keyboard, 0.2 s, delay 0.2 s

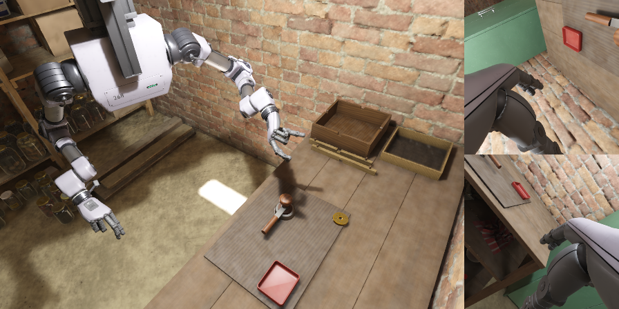R -507 842 569, 13 93 -33, 85 -28 -44, 96, tips 15 -12 123, 26 105 124, 5 106 125, -11 40 67, -27 37 60. L 171 645 750, 82 30 -49, 56 -19 81, 96, tips 15 12 123, 26 -105 124, 5 -106 125, -11 -40 66, -27 -38 60. Base. Camera 982, -5 66 75, 100 8 0

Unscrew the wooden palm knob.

L> a17 f36 w2 k2 q6 j16
